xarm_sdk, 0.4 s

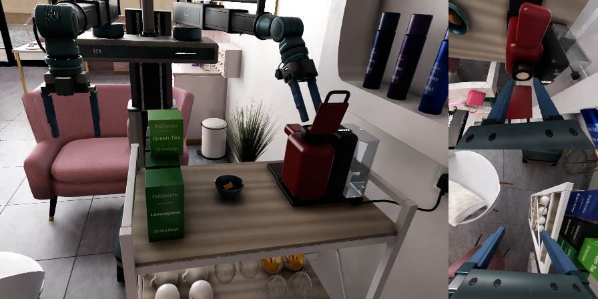R 794 -169 175, 0 0 -100, 0 100 0, 80. L 857 398 226, 59 16 -79, -27 96 -1, 43. Camera 1503 14 469, -87 22 -44, 21 98 6
right.set_servo_cartesian([793.5, -169.4, 174.9, -180.0, -0.1, 180.0])
right.set_gripper_position(850)
left.set_servo_cartesian([857.4, 398.2, 225.5, -179.5, 38.1, -163.7])
left.set_gripper_position(456)

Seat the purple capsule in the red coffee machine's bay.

right.set_servo_cartesian([793.5, -169.5, 175.0, -180.0, -0.1, 180.0])
left.set_servo_cartesian([809.4, 384.5, 241.8, -179.7, 44.0, -163.9])
